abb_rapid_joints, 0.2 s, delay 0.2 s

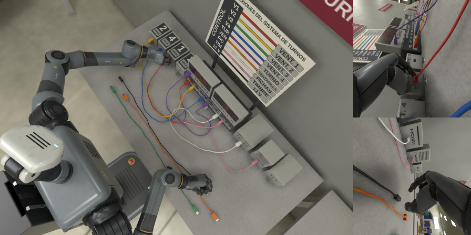R joints -19 30 -31 125 -49 -86 37, 396 -329 873, 2 -70 -71, 96 -20 22, 18, tips 17 23 123, 26 70 125, 6 44 75, -13 40 67. L joints 32 69 -62 77 7 24 17, 666 333 864, 71 -4 -71, -25 92 -30, 1, tips 14 -34 122, 25 -58 124, 6 -45 63, -14 -43 56. Torso joints 663. Base. Camera 289 -247 1982, 18 24 -95, 80 -60 0
T_ROB_R: MoveAbsJ [-19.4,30.0,-31.1,125.5,-49.3,-86.2,37.3], vmax, fine, tool0;
T_ROB_R: g_MoveTo 17.5;
T_ROB_R: Set_thumb [16.9,22.7,123.3];
T_ROB_R: Set_index [25.6,70.0,125.2];
T_ROB_R: Set_middle [5.6,43.5,74.8];
T_ROB_R: Set_ring [-13.1,40.4,66.6];
T_ROB_L: MoveAbsJ [31.5,69.2,-61.6,77.1,6.7,24.5,17.2], vmax, fine, tool0;
T_ROB_L: g_MoveTo 0.9;
T_ROB_L: Set_thumb [13.8,-34.1,122.3];
T_ROB_L: Set_index [24.5,-58.0,123.9];
T_ROB_L: Set_middle [5.6,-44.9,62.9];
T_ROB_L: Set_ring [-13.6,-42.8,56.4];
Set_torso [662.8];
Set_base [0.0,0.0,0.0];

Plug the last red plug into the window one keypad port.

T_ROB_R: MoveAbsJ [-19.5,30.1,-31.1,125.5,-49.3,-86.2,37.4], vmax, fine, tool0;
T_ROB_R: Set_thumb [17.0,22.7,123.3];
T_ROB_R: Set_index [25.5,70.1,125.1];
T_ROB_R: Set_middle [5.6,43.5,74.9];
T_ROB_R: Set_ring [-13.2,40.5,66.3];
T_ROB_L: MoveAbsJ [30.4,70.9,-60.1,79.5,6.3,23.8,17.8], vmax, fine, tool0;
T_ROB_L: g_MoveTo 5.6;
T_ROB_L: Set_thumb [13.6,-30.5,122.6];
T_ROB_L: Set_index [24.6,-62.5,124.1];
T_ROB_L: Set_middle [5.6,-45.0,62.8];
T_ROB_L: Set_ring [-13.4,-42.1,56.0];
Set_base [0.2,0.0,-0.1];
